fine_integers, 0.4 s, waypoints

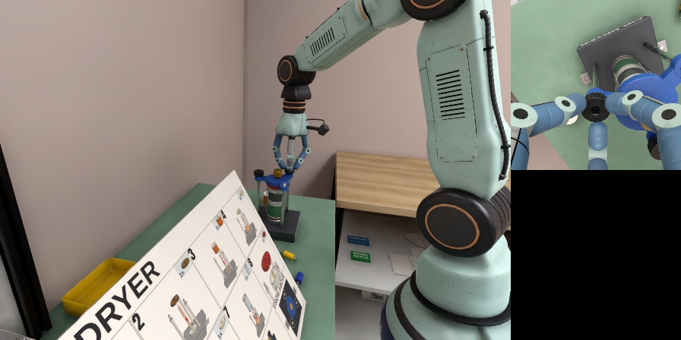R 311 -232 178, 0 0 -100, 79 61 0, 22, tips 0 -18 147, 16 9 146, -17 12 148. Base. Camera 203 543 448, 24 -91 -35, -96 -27 3
31060,-23247,17842,-13869,-28166,-26,2204,0,-1846,14701,1580,890,14634,-1659,1198,14763,0,0,0

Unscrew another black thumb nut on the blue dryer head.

31080,-23261,17697,903,-31390,-13,1935,0,-1736,14688,1649,757,14658,-1566,987,14664,-15,-19,-1
